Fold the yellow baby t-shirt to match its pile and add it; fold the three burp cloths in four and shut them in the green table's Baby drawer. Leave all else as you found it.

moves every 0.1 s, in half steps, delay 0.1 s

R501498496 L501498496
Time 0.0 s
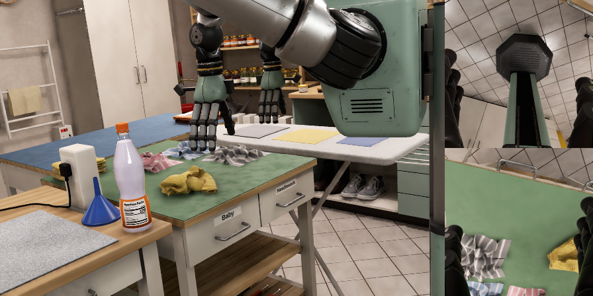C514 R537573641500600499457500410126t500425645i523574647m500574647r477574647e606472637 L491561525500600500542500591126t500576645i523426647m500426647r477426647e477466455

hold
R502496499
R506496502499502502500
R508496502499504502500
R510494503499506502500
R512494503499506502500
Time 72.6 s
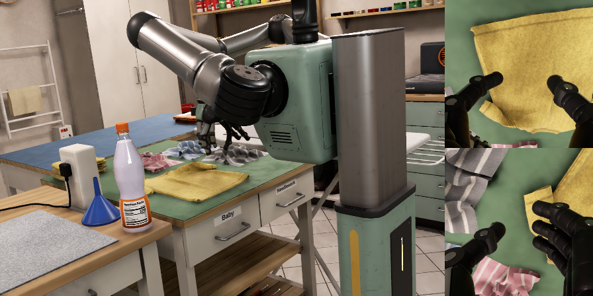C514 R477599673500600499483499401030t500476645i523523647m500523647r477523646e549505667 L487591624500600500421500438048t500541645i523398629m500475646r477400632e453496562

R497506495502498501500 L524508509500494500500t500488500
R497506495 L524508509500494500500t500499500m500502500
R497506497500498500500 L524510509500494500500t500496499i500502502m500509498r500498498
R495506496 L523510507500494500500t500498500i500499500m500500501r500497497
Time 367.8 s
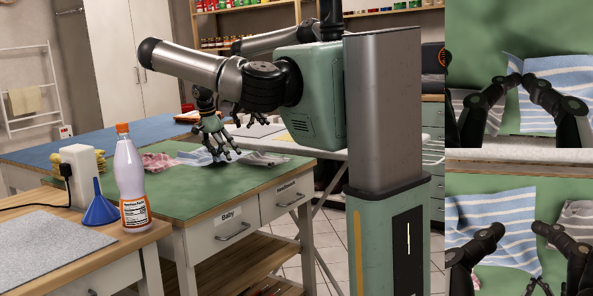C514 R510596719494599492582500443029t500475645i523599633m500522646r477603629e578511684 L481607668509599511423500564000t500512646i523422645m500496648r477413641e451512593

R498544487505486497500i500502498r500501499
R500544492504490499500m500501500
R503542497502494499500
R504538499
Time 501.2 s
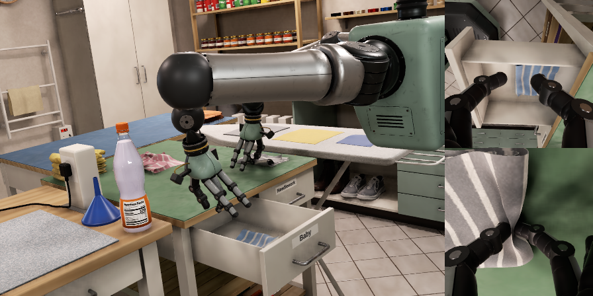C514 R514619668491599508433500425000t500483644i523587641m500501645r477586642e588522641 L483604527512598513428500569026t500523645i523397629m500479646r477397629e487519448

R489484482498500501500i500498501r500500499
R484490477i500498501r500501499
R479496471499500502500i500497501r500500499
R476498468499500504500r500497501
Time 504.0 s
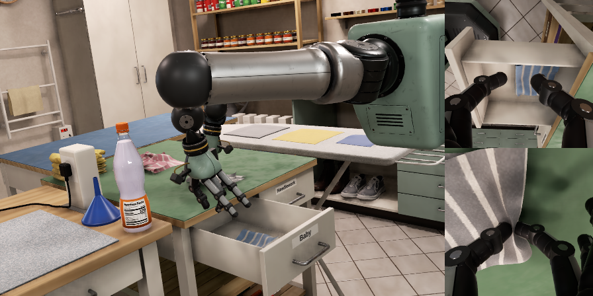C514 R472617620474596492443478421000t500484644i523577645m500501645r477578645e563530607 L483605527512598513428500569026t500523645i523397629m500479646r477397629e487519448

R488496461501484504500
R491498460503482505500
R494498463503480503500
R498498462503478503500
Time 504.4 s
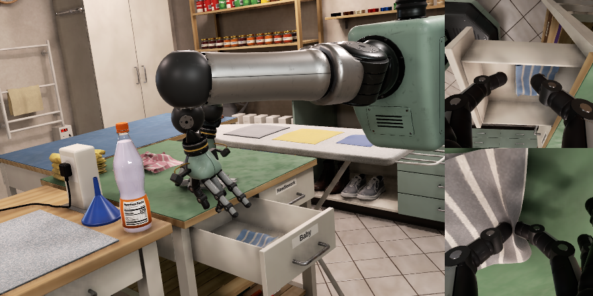C514 R468616611472596490455478413000t500484644i523577645m500501645r477578645e561530603 L483604528512598513428500569026t500523645i523397629m500479646r477397629e487518448

R501498461503476503500
R504498464504476501500
R508498465506476502500
R511496468506476502500
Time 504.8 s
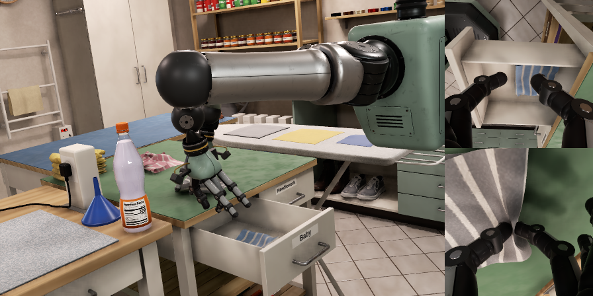C514 R467616603473596488472480406000t500484644i523577645m500501645r477578645e561528603 L483604528512598513428500569026t500523645i523397629m500479646r477397629e487518448

R515498471504476501500
R514498473504476499500
R515498475506474500500
R516498473506474500500
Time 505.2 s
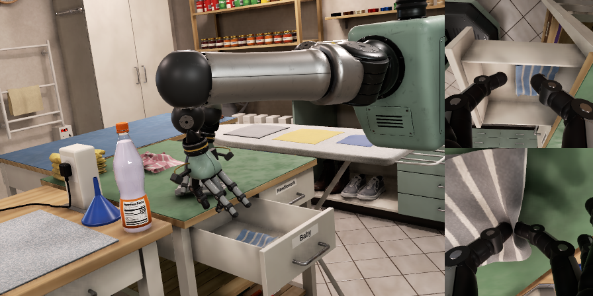C514 R469616598475596487488484402000t500484644i523577645m500501645r477578645e561526603 L483604528512598513428500569026t500523645i523397629m500479646r477397629e487518448

R519498476504476499500
R521498477504476499500
R522496481504476499500
R523498479505476497500
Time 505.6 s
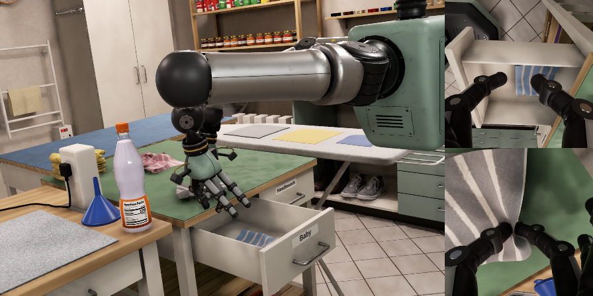C514 R473616592478597487509488401000t500484644i523577645m500501645r477578645e562523605 L483604527512598513428500569026t500523645i523397629m500479646r477397629e487518448

R523498479506476495500
R523498478506476495500
R523498478505476497500
R525498480505476497500
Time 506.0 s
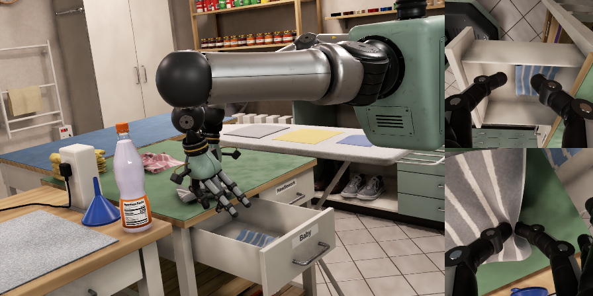C514 R477616587483598487527492404000t500484644i523577645m500501645r477578645e562520604 L483604527512598513428500569026t500523645i523397629m500479646r477397629e487518448

R526498481507476496500
R529498479507476496500
R530498482506476495500
R530496484506478495500
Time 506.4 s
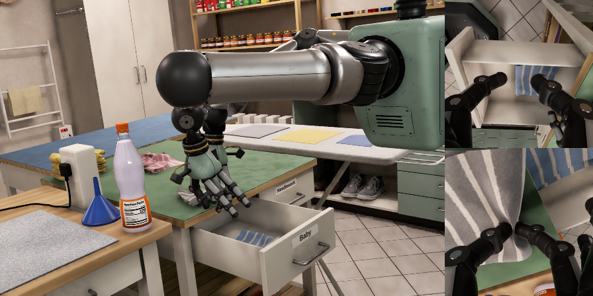C514 R482616583488599489542495410000t500484644i523577645m500501645r477578645e562517603 L483604528512598513428500569026t500523645i523397629m500479646r477397629e487518448

R530498484506480495500
R527498485504482495500
R522498490503486497500
R516498494502490499500
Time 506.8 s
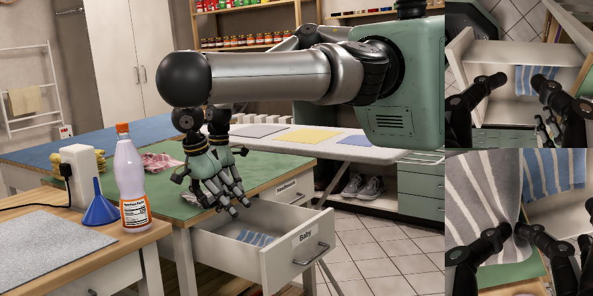C514 R487616580493599491556497417000t500484644i523577645m500501645r477578645e562514602 L483604527512598513428500569026t500523645i523397629m500479646r477397629e487518448

hold
R504498499
hold
hold
R512498493502496501500
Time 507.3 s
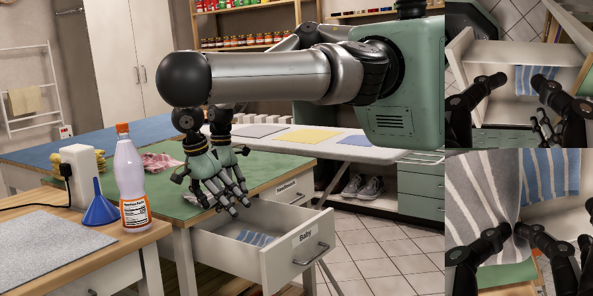C514 R489616579494599492559497420000t500484644i523577645m500501645r477578645e562513602 L483604528512598513428500569026t500523645i523397629m500479646r477397629e487518448

R522500488502492499500
R528504483504490499500e501506504
R533508480504488499500e500512506
R535512479504488499500e500512506
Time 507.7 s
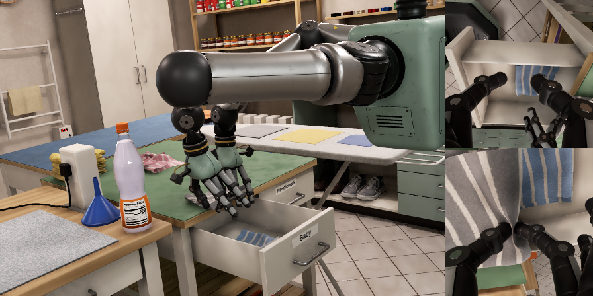C514 R493617576495600494564499423000t500484644i523577645m500501645r477578645e563513603 L483604527512598513428500569026t500523645i523397629m500479646r477397629e487518448

R533514480504490499500e499508502
R531520480502492499500e498510499
R530524482501494498500e498516501
R527526485501494498500e498518501
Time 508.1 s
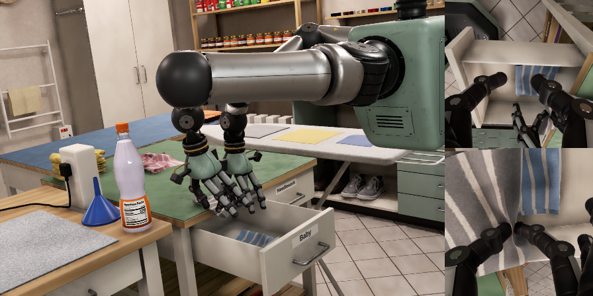C514 R500621571496600496570500428000t500484644i523577645m500501645r477578645e563514605 L483604527512598513428500569026t500523645i523397629m500479646r477397629e487518448

R524528488502494499500
R522532488
R520534489502498499500e497538503
R517536490
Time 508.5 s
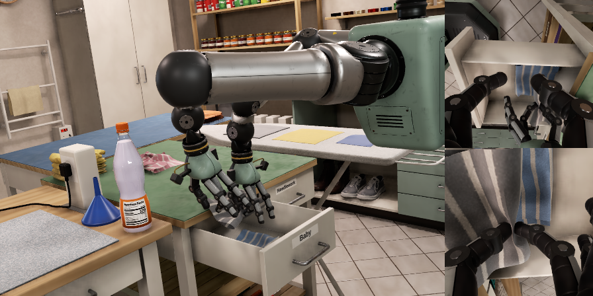C514 R505628569497600497572500431000t500484644i523577645m500501645r477578645e563518605 L483604527512598513428500569026t500523645i523397629m500479646r477397629e487518448

R517536492
R517536492
R517536490
R518534489
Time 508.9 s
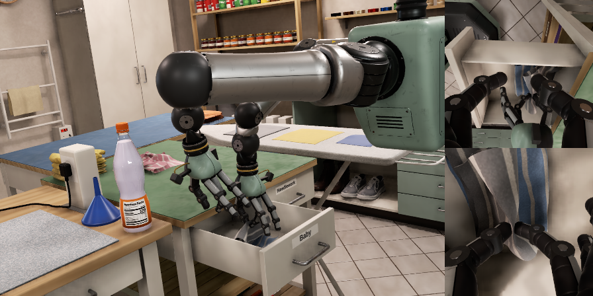C514 R508637567498600498572500431000t500484644i523577645m500501645r477578645e562525606 L483604528512598513428500569026t500523645i523397629m500479646r477397629e487519448

R520532487e500534500
R520526487e501534502
R520520487e500526500
R518514489e502518501
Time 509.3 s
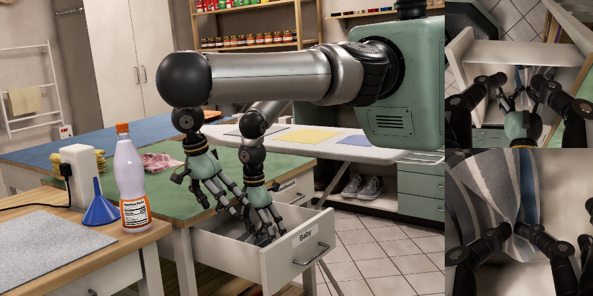C514 R512644564498600498572500431000t500484644i523577645m500501645r477578645e563531606 L483604528512598513428500569026t500523645i523397629m500479646r477397629e487518448

R515508490
hold
hold
hold
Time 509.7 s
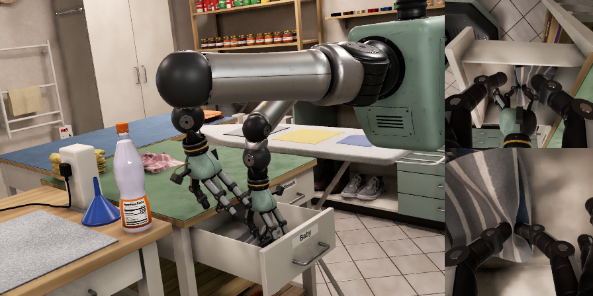C514 R514645562498600498572500431000t500484644i523577645m500501645r477578645e563534606 L483604527512598513428500569026t500523645i523397629m500479646r477397629e487518448

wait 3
Rt500509497i500503499m500487492r500502499
Rt500502499i500512494m500500497r500511495
Rt500495501i500515492m500515501r500520488
Rt500492501i500518489m500520501
Rt500491502i500515489m500520502r500513491
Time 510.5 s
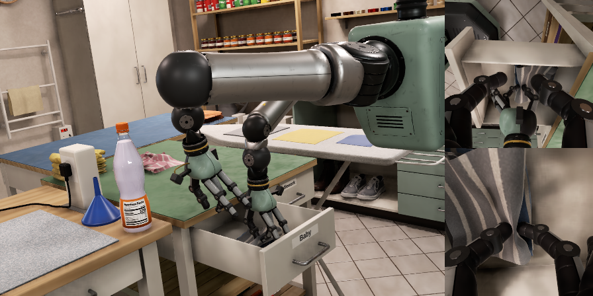C514 R514645562498600498572500431008t500483644i523589639m500508645r477591638e563534606 L483604527512598513428500569026t500523645i523397629m500479646r477397629e487518448

Rt500495501i500511491m500511501r500509493
Ri500506495
hold
hold
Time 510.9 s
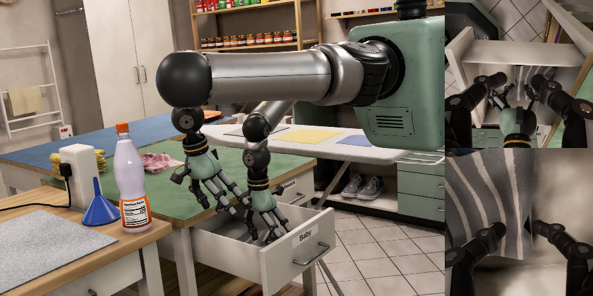C514 R514645562498600498572500431029t500476645i523603629m500522647r477602630e563534606 L483604527512598513428500569026t500523645i523397629m500479646r477397629e487518448

hold
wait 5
Le498512501
Le498522501
Le498526501
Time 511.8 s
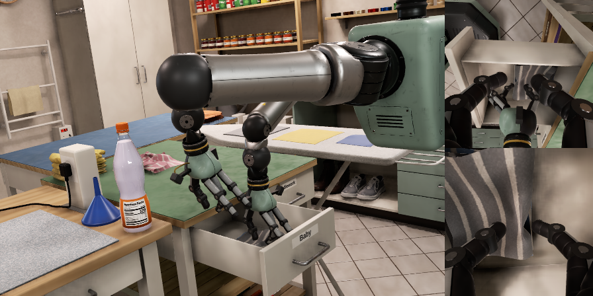C514 R514645562498600498572500431029t500476645i523603629m500522647r477602629e563534606 L483604528512598513428500569026t500523645i523397629m500479646r477397629e486519448

hold
L504498501e498520506
Le496526501
R504492501 L505502491504500499500
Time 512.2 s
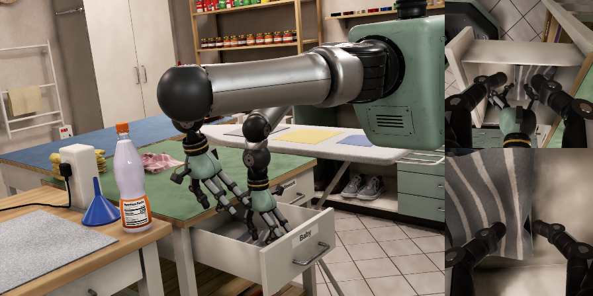C514 R514645562498600498572500431029t500476645i523603629m500522647r477602629e563534606 L483604528512598513428500569026t500523645i523397629m500479646r477397629e486526448

R504482501 L509504476510500501500
R502470499 L515512454518500501500
R502458499500498500500 L522518440527500500500
R502450499 L527522435533500501500
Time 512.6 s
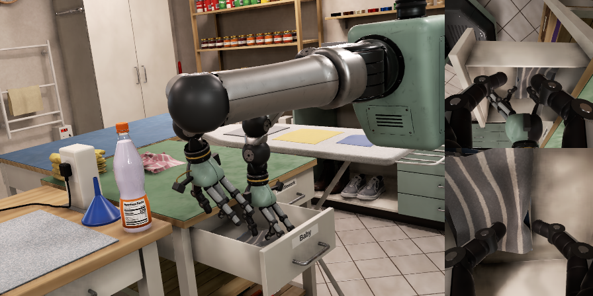C514 R514641562498600498572500431029t500476645i523603629m500522647r477602629e563531607 L485607521512597523428493569026t500523645i523397629m500479646r477397629e492527438

R502450501 L532524439533500501500
R503448503 L537528444533500501500
R505448506 L544532450530502503500e603494426
R509446511498500501500 L552536450529504506500e605496439
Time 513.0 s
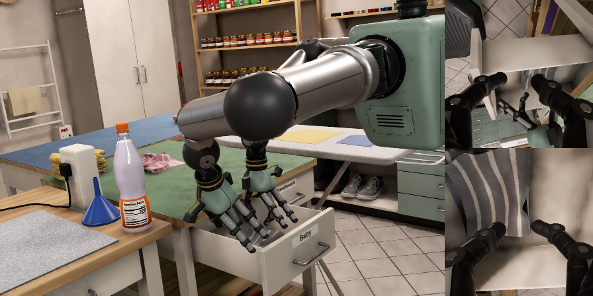C514 R514628563498600498573500431029t500476645i523603629m500522647r477602629e564523610 L493614507511587547429473565026t500523645i523397629m500479646r477397629e520527411

R517442521 L560540451529504508500
R526440533498500501500 L563544449527506508500
R533442539 L564546452527506508500
R535444545498500501500 L556544458527506508500e557496481
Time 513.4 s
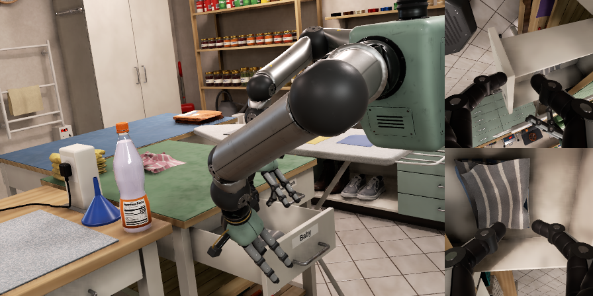C514 R519616569496600496573500431029t500476645i523603629m500522647r477602629e571515620 L507624497508576564434456560026t500523645i523397629m500479646r477397629e540524402

R534448547 L545540467527506508500e529500492
R536454548 L535534481523506507500
R535460545500500500500 L523526492517504507500
R532466547e541474537 L514520502512502508500
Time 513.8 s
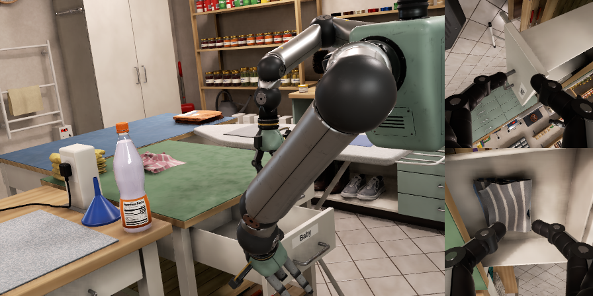C514 R525607578495600495573500431029t500476645i523603629m500522647r477602629e578510628 L514631492507566575438444555026t500523645i523397629m500479646r477397629e544524401

R532466549498498501500e546472536 L514518508508502507500
R534468549 L515516513507502506500
R535468552 L517514513505500506500
R532470553 L519512514505500506500
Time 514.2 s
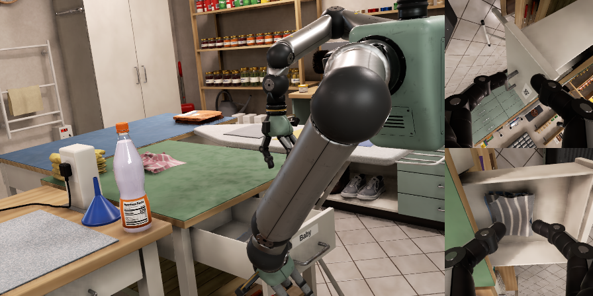C514 R533599591495600494573500432029t500476645i523603629m500522647r477602629e591503639 L517635495505561579442437552026t500523645i523397629m500479646r477397629e542528401

R531472553 L517512513505500506500e475504507
R531474551500498500500 L516512515507500506500e419486529
R531476557 L521510521507500506500e391484545
R534478562 L526510524507500504500e398500550
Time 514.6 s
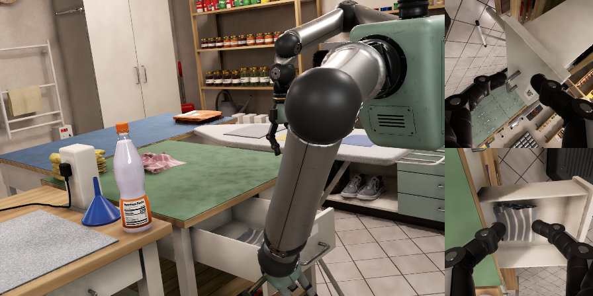C514 R539593603494600494574500433029t500476645i523603629m500522647r477602629e603500645 L520638498503557582446432549026t500523645i523397629m500479646r477397629e527527407

R537478565498500501500 L528510527507500506500e418516547
R539478567498498501500 L530506525507500506500
R540482570 L531504528507500506500
R538484571e557484512 L531504528507500506500
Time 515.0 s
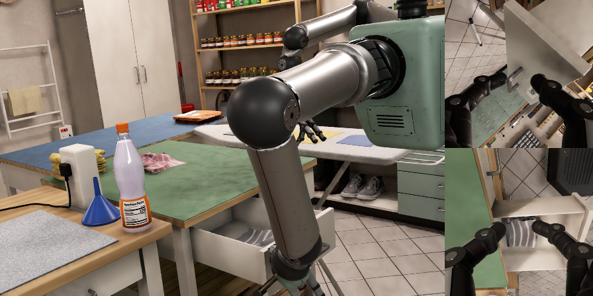C514 R545589616494599492575500433029t500476645i523603629m500522647r477602629e614499650 L525640504501554584448428546026t500523645i523397629m500479646r477397629e515530414

R534488568500500500500e553474505 L528504527507500506500
R531490559e544484505 L524502524505500506500
R524494547e533500508 L519500520503500503500
R520496533500500500500e522500504 L515500515503500503500
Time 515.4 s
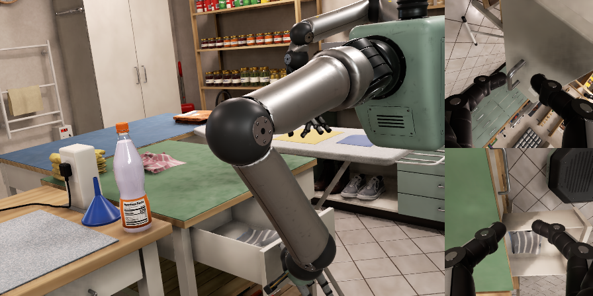C514 R552587631493599492575500434029t500476645i523603629m500522647r477602629e627496653 L531641510499550587451424543026t500523645i523397629m500479646r477397629e505538423

R510498517 L508500507
hold
hold
hold
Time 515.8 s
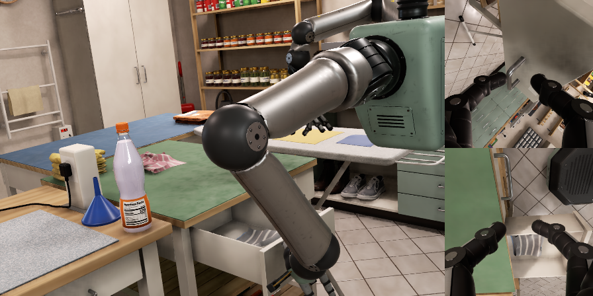C514 R553587633494599492575499434029t500476645i523603629m500522647r477602629e629496653 L532641511499549587452423543026t500523645i523397629m500479646r477397629e504540424

L496500507500498500500e502502499
L485500516499496502500e502504499
L477502522496494505500e497504503
L471502529496492507500e496510507
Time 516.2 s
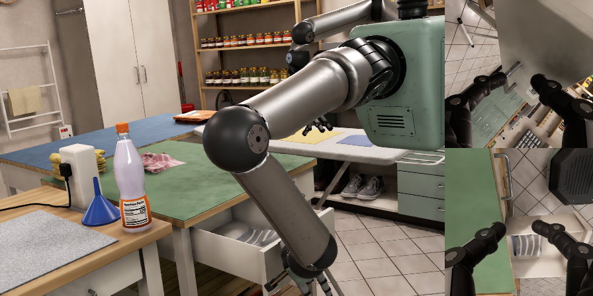C514 R553587633494599492575499434029t500476645i523603629m500522647r477602629e629495653 L528641514496550586452423542026t500523645i523397629m500479646r477397629e504541424

L468502532498492506500e496512507
L465502534498492506500e496512507
L465502534496492507500e493512510
L465500534496492507500t500503501e497516510
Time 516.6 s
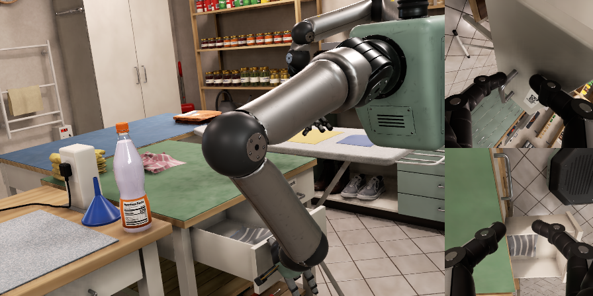C514 R553587633494599492575500434029t500476645i523603629m500522647r477602629e629495653 L522642520489551585453422541024t500521644i523397629m500479646r477397629e503543426

L465500534498492506500e498516508
R504498499 L468500532498492506500
L465500534498492508500t500504501
L465500534498492508500
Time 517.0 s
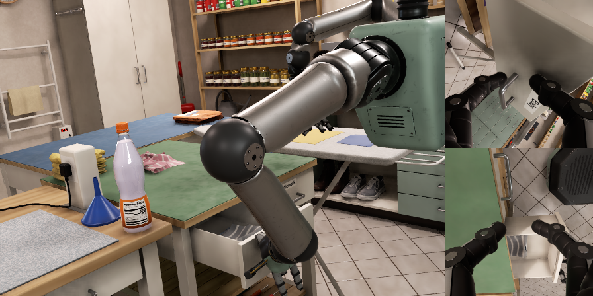C514 R554587633494599492575500434029t500476645i523603629m500522647r477602629e629496653 L513642528481552583455420540025t500521644i523397629m500479646r477397629e502547428

L465500534498492506500
L466500532496492505500t500504501
L466500532496492507500t500504501
L468500532498492508500t500504501
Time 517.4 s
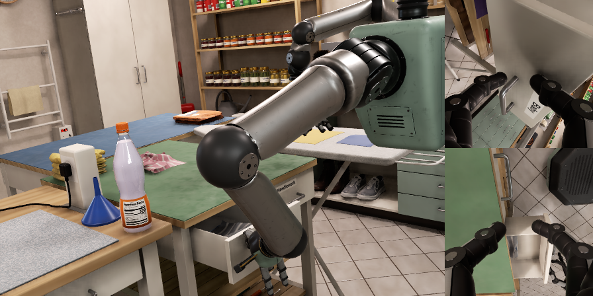C514 R554587633494599492575499434029t500476645i523603629m500522647r477602629e629496653 L506643534475553581456419539025t500522645i523397629m500479646r477397629e500549431

L465498534500490506500
L465498534498490506500t500504501
L467500534498490508500
L468500532498492508500t500505501
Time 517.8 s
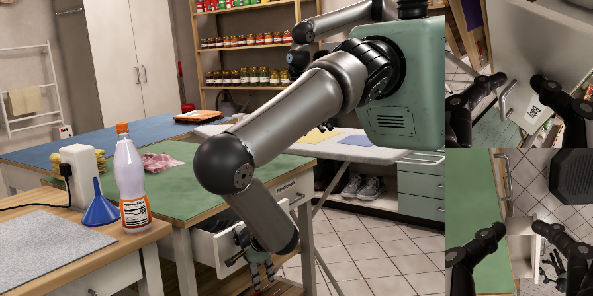C514 R554587633494599492575499434029t500476645i523603629m500522647r477602629e629495653 L497643542465552578458417537026t500522645i523397629m500479646r477397629e498554437

L468500532498492506500e487516530
L468500532500490506500e484516533
L468500532500490508500e487518530
L468498532498492508500
